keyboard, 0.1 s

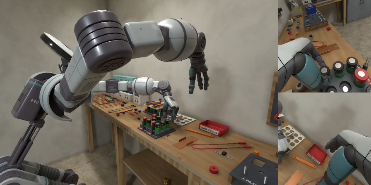R 304 152 787, 0 100 0, 70 0 72, 119, tips 21 -14 152, 30 130 154, 6 130 155. L 178 390 934, -25 94 -21, -59 2 81, 12, tips 22 -36 153, 23 -82 155, 9 -56 79. Base. Camera 464, -1 20 98, 100 3 0

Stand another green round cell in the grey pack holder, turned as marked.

L> x12 thumb -2 11 3 index -2 -12 4
